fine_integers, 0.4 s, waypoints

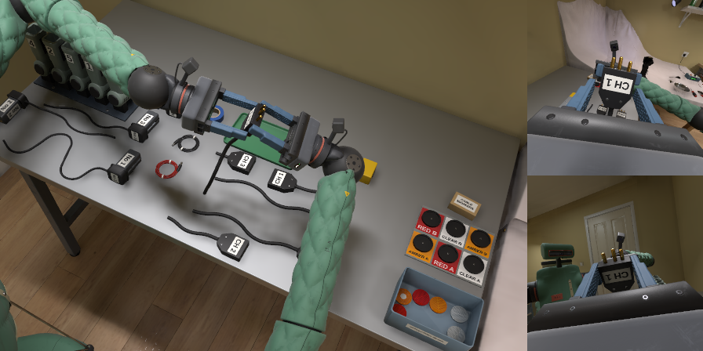R 783 44 364, -69 56 46, 66 75 6, 54. L 762 65 348, 76 -64 -16, -65 -76 -5, 69. Camera 465 -575 1131, 28 52 -81, 90 -43 4
78282,4373,36423,-3375,-10681,-6784,5413,76203,6454,34782,19692,-7771,17157,6872

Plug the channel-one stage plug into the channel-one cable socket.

78240,4459,36540,-3374,-10670,-6791,4429,76353,6289,34788,19682,-7762,17170,2872
